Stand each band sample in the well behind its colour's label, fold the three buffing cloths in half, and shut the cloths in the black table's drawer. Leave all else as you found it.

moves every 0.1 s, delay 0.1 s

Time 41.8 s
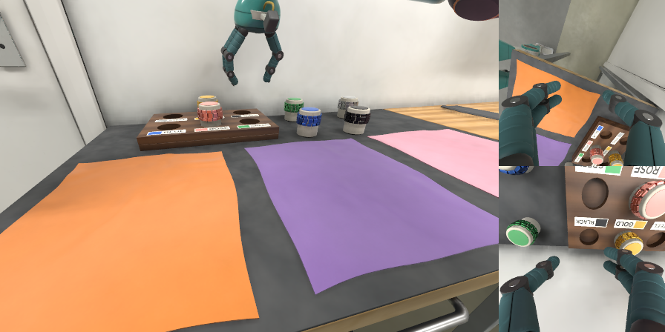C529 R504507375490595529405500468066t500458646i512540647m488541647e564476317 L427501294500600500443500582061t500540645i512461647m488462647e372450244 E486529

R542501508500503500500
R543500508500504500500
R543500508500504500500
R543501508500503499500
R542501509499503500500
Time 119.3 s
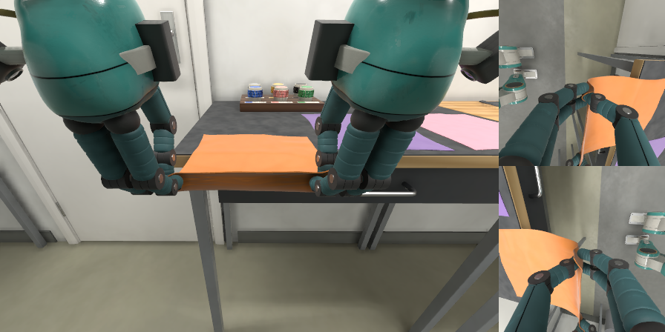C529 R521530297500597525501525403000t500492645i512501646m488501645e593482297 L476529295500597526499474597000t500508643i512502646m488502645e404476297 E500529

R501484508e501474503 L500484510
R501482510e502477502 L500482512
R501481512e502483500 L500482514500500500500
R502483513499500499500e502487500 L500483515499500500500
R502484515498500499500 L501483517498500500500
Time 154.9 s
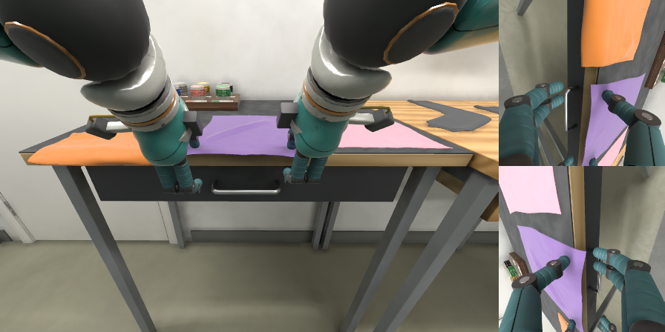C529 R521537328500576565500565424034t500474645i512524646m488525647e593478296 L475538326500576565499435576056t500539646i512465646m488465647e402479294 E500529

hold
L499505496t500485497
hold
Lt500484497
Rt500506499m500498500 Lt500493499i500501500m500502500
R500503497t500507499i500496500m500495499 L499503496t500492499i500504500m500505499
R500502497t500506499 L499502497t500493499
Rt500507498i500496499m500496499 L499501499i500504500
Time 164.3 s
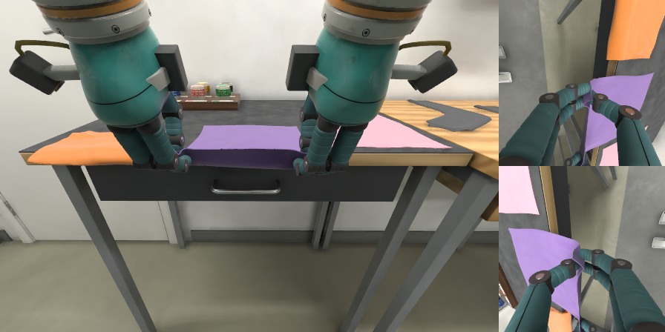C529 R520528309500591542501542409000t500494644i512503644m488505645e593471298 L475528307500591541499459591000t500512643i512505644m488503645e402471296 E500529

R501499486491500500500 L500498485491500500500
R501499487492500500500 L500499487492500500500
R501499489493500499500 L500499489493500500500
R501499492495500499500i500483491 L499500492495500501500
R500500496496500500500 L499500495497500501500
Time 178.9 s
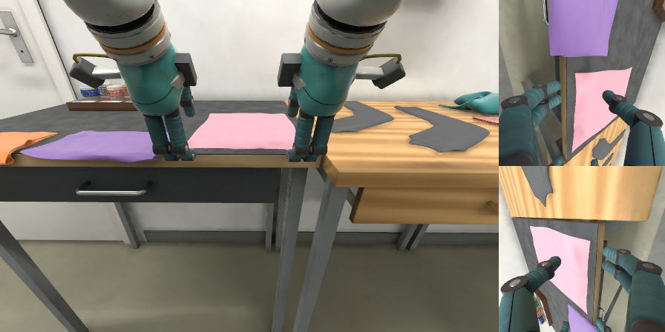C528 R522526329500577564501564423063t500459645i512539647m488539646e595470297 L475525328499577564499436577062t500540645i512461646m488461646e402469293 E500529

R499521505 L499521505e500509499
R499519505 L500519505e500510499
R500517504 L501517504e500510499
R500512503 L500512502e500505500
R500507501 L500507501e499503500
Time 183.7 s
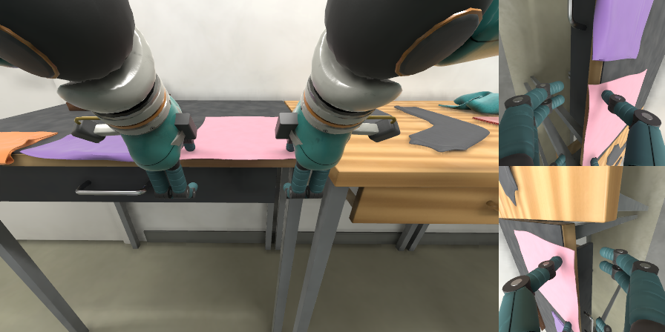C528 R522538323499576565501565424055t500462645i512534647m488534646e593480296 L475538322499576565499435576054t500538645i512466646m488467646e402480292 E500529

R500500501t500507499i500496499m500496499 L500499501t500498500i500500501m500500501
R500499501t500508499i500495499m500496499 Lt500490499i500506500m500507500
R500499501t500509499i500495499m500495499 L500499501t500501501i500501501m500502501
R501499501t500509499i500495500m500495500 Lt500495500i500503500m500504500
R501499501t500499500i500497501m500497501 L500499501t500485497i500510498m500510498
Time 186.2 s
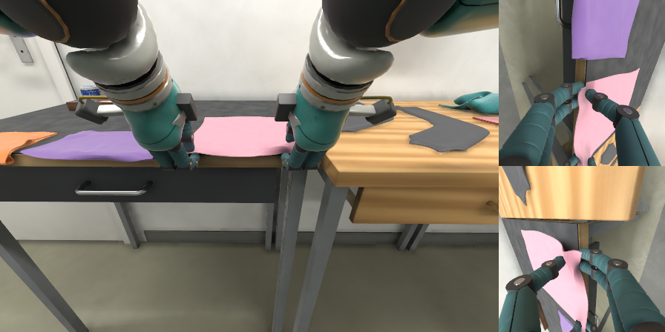C528 R522534326499577564501564423018t500467645i512502648m488503647e594477296 L475533325499576565499435576000t500513647i512496648m488496647e402477293 E500529

Rm500497498 Lt500477488i500517490m500514492
Ri500495498 Lt500471485i500520488m500517490
Rt500502500 Lt500476488i500516491m500514492
Rt500502500m500498500 Lt500482492i500512494m500510495
Lt500486494i500509496m500507497
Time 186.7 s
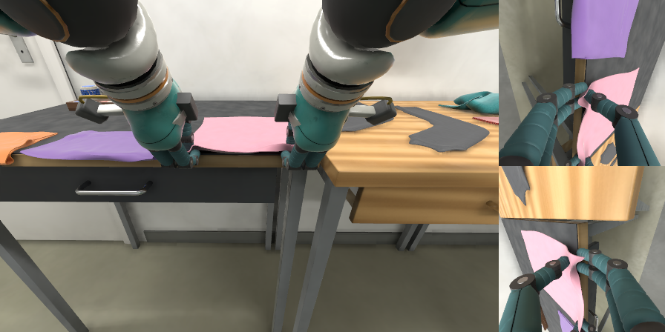C528 R521534326499577564501564423009t500474644i512501646m488499645e594477296 L475533325499576565499435576000t500511646i512500646m488500645e402476293 E500529

R500500501 Lt500490496i500506497m500504498
Rt500501500m500498499 Lt500493497i500504498m500502499
Rt500501500
hold
R500499501t500501500
R500498501
hold
Rt500501500
R500499501m500498499
L499502500
Rm500498500
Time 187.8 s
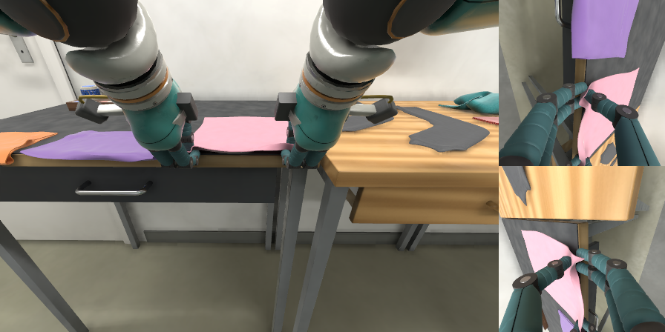C528 R521534326499577564501564423005t500477644i512500646m488498645e594477296 L475533325499576565499435576000t500511646i512499646m488499646e402476293 E500529

hold
hold
Rt500501500
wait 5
R500500500
hold
R500500499m500498499
hold
R500501499
hold
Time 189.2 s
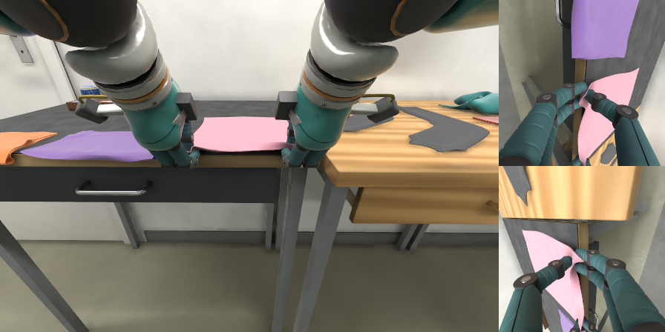C528 R521534325499577564500564423002t500478644i512498645m488497645e594477296 L475533325499576565499435576000t500511646i512499646m488499646e402476292 E500529

Rt500501500
Ri500498499m500498499
Rt500503499
Rt500503499i500497499m500497499
Rt500499500i500499500m500501500
Rt500499500m500501500
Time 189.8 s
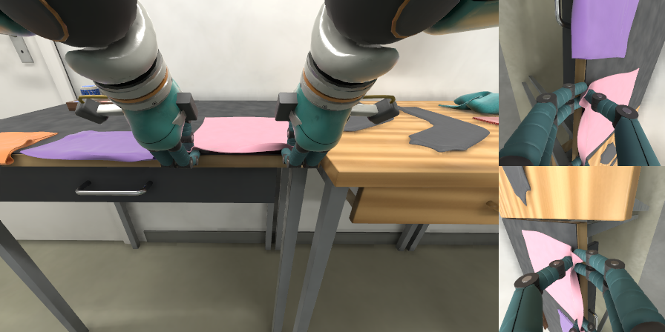C528 R522534325499577564501564423000t500479644i512496645m488496644e594477296 L475533325499576565499435576000t500511646i512499646m488499646e402476292 E500529

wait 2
R500499501 L499501500
R500498501 L499500500
R500497500
R500497500i500499499 L499499500
R500498499t500501500 L500498499
R500499499t500502500i500499500m500499500 L500498499
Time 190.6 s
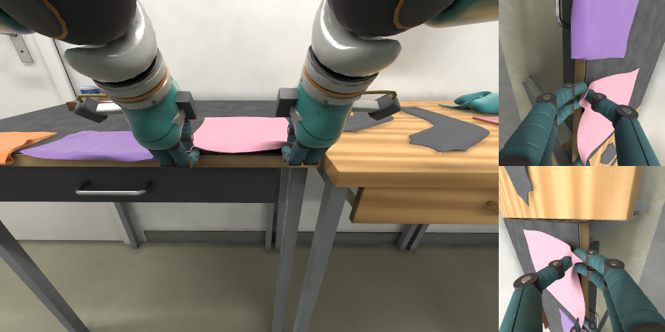C528 R521533325499577564500564423000t500479644i512496645m488496644e594476296 L475533325499576564499436576000t500511646i512500646m488499646e402476292 E500529

R500498499i500499499m500498499 L501498499t500492497
R500498499t500503499i500498499 L501497499i500505498m500503499
R500498498t500504499i500497499m500497499 L501497498t500491496m500504498
R499499497t500504499i500497499m500497499e498496501 L500498498t500490496i500506497m500505498
R499499497t500505498i500497498 L500499498t500489496i500507497
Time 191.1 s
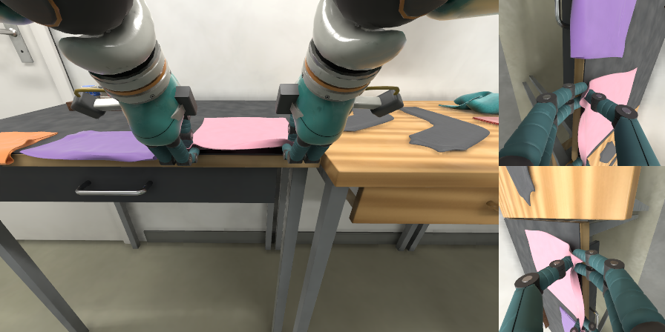C528 R521532324499577564501564423000t500480644i512495644m488495644e594476297 L475532324499577564499436577000t500511646i512499646m488499646e402476293 E500529

R499499498t500506498i500496498m500496498 L501500498t500488495i500508496m500506497
R500499498 L501500497m500507497
R500499498t500507497i500495497m500495497 L500499497t500487494i500509495
R499499498t500508497i500494497 L500498498i500510495m500508496
R499499498m500495497 L501499498t500486493m500509496
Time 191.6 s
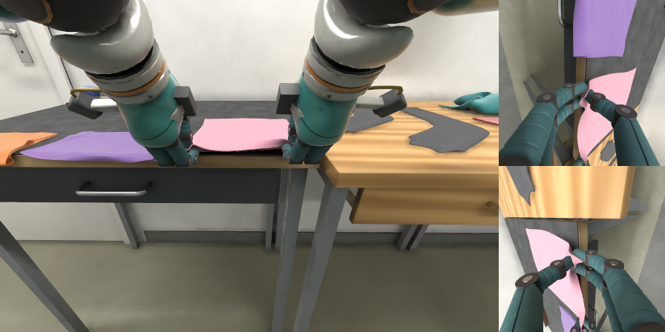C528 R523532323500577564500564423000t500481643i512495644m488494644e595476296 L477532323500577564500436577000t500510646i512499646m488499646e403477293 E500529

R500498498t500509497i500493496m500494497 L501499498t500485492i500511494m500510495
R500499498t500510496m500493496 L501499498t500484492
Rt500511496i500492495 L500499499t500484492i500512494m500511495
R500500499 Lt500483491m500511494
Rt500512495i500491495m500492495 Lt500482491i500513493m500512494
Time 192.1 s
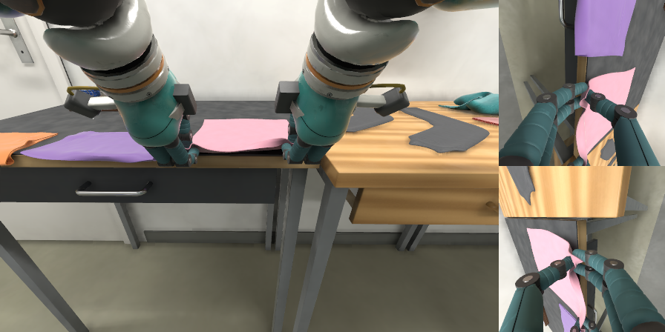C528 R522532322500577564500564423000t500481643i512495644m488494644e594476297 L477532322500577564500436577000t500509645i512500646m488499646e404477294 E500529

Rt500513495m500491495 Li500514493
Rt500514494i500490494m500491494 Lt500481490m500513493
Ri500489493m500490494 Lt500480490i500515492
Rt500515494i500488493 Lt500480489m500514493
Rt500516493m500489493 Lt500479488i500516491m500514492
Ri500487492 Lm500515492
Rt500517493m500488493 Lt500478487i500517490m500515491
Rt500518492i500486491m500488492 Lt500477487i500518490m500516491
R500500499t500519491m500487492 L500500498499500500500
R500499497499500500500i500485491 L500499496498501500500t500476486i500519489m500517490
R500498493497500500500t500520490i500484490m500486491 L500498493497501500500t500476485e499494501
R500497490496500499500t500521490 L500497490496500500500t500475484i500520488m500518489
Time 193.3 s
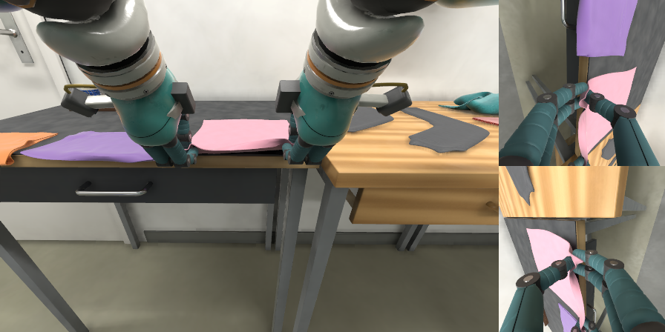C528 R522531321500577563500563423000t500482643i512495644m488493643e594476297 L477531321500578563500437578000t500508645i512500646m488500645e404476293 E500529

R501497488495500499500 L500497488494500500500
R501496486494500500500 L500496486493500500500t500474484i500521487m500519489
R501497485492500500500 L499496485492500500500
R500498485491500500500 L500497485492500500500
R500497486491500500500 L500497485491500500500
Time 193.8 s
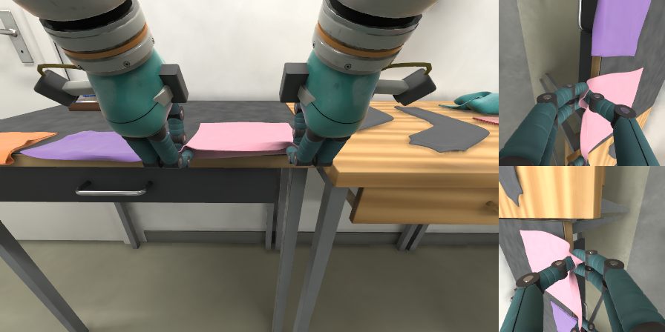C528 R521529314500584554501554416000t500482643i512495644m488493643e593474297 L475528313500585553499447585000t500507644i512500646m488501645e402473293 E500529

R501498486491500499500 L500497484491500500500
R501498486491500499500e500493501 L500497485491500500500
R500498485491500500500 L500498485491500500500
R500497486491500500500 L500497485491500500500
R501498486491500500500 L499498485491500501500
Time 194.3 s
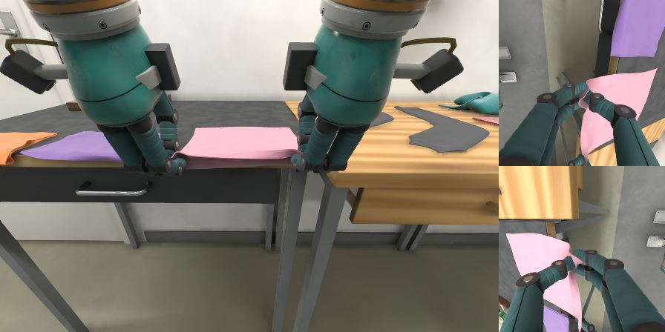C528 R521528305500592539501539408000t500482643i512495644m488493643e593472297 L476527304500592538499462592000t500507644i512500646m488501645e402471293 E500529

R501499487492500500500 L499498487492500501500e500494501
R501499488493500499500 L500498488493500500500
R501499492495500499500 L500499491495500500500
R500500495497500500500 L499500495497500500500
R500499499498500500500 L499498499498500500500
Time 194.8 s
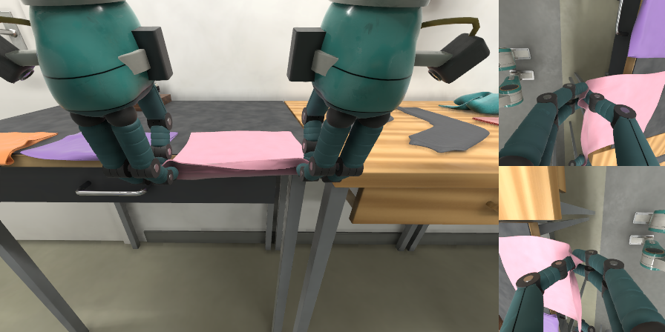C528 R521527299500596527501527404000t500482643i512495644m488493643e593471298 L476527298500596527500473596000t500507644i512500646m488501645e402469293 E500529

R500496501 L500496501
R501491504 L500491504
R501487506 L500487506
R501483509 L500483509
R500482512 L500482512
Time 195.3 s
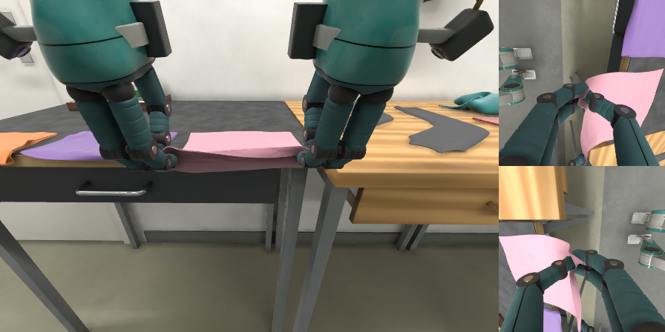C528 R521523301500597526501526403000t500482643i512495644m488493643e594469298 L476522300500597525500475597000t500507644i512500646m488501645e401467293 E500529

R500482513499500500500 L500483514499500500500
R500483514498500500500 L500483515498500500500
R500484516497500500500 L500484516497500500500
R500486517496500500500 L500485518496500500500
R501488518496500500500e500490500 L500488519496500500500
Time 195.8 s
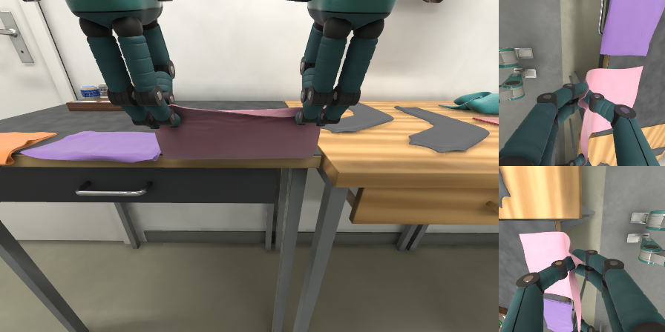C528 R521513309500598521501521402000t500482643i512495644m488493643e594462298 L476512308500598521500479598000t500507644i512500646m488501645e401460293 E500529

R500489520496500500500 L501490520496500500500e504493502
R500492522494500500500 L501492522495500500500
R500494522493500500500 L500494523494500500500
R500497523493500500500 L500497523493500500500
R500498523493500500500 L501498523493500500500
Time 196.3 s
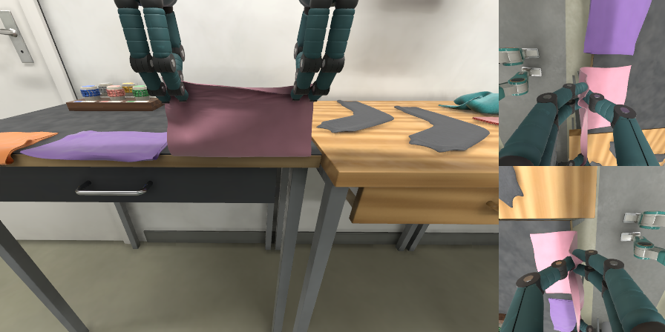C528 R521509320500599511501511401000t500482643i512495644m488493643e593460298 L476508319500599512500488599000t500507644i512500646m488501645e403458294 E500529

R500500522492500500500 L501500523492500500500
R500502522492500500500m500486491 L501501523492500501500
R500506522492500499500 L501505522492500500500
R500510521491500499500 L501510520491500500500
R499513520491500500500 L500514519490500500500
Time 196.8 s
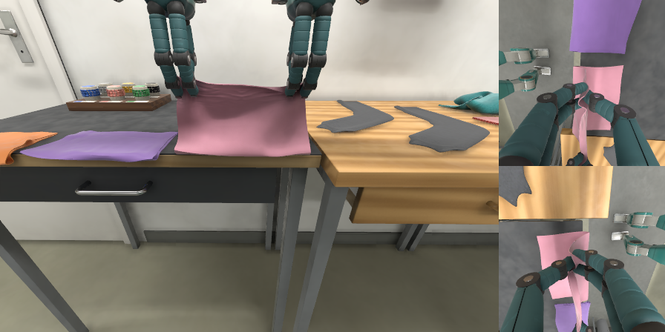C528 R522510331500600495501495400000t500482643i512495644m488493643e587461301 L476509331500600496500504600000t500507644i512500646m488502644e410460298 E500529

R500514518491500500500 L500515518491500500500
R500516516492500500500 L501517516492500500500
R499518514493500500500 L501518515493500500500
R500519513494500500500 L501519513494500500500
R500519511495500500500 L500519511495500501500
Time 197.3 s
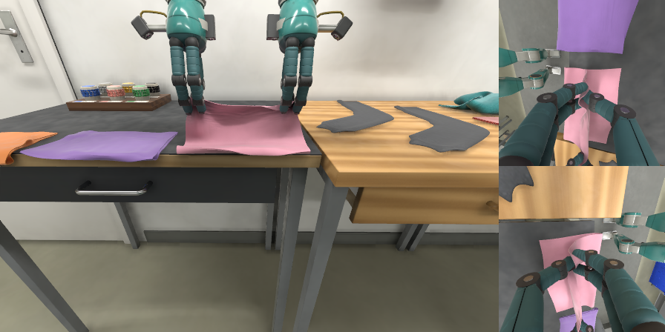C528 R522519340500598479501479402000t500482643i512495644m488493643e578465303 L477518339501598479500521598000t500507644i512500646m488502644e420465302 E500529

R500518509497500500500 L500518509497500501500m500517490
R500516507498500500500 L500516507498500500500
R499512504 L500512504
R499508502 L500508502
L500503501
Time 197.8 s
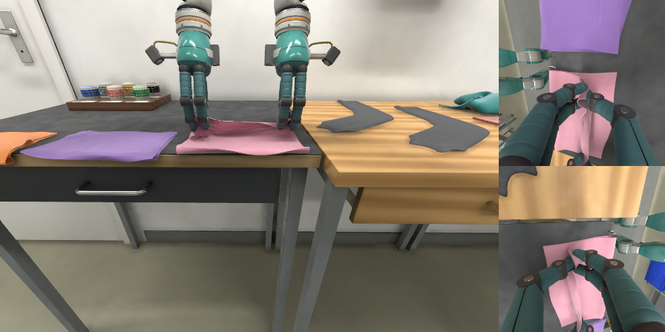C528 R522527344500597474500474403000t500482643i512495644m488493643e571470304 L477526343500597474500526597000t500507644i512500646m488502644e426469303 E500529

hold
R500500500
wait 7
R499500501 L499500499
R498500501 L498501497
R497500501499499500500 L497501496
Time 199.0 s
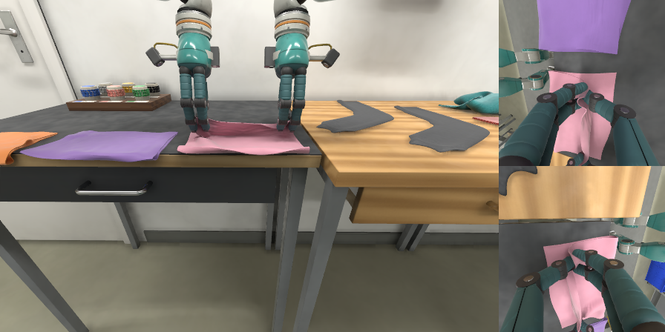C528 R522528344500597475500475403000t500482643i512495644m488493643e571470304 L476527343500597474500526597000t500507644i512500646m488502644e426469303 E500529

R497500501 L497500496
L498500496499500500500
R498500500 L498501497
L499500498
L499500499
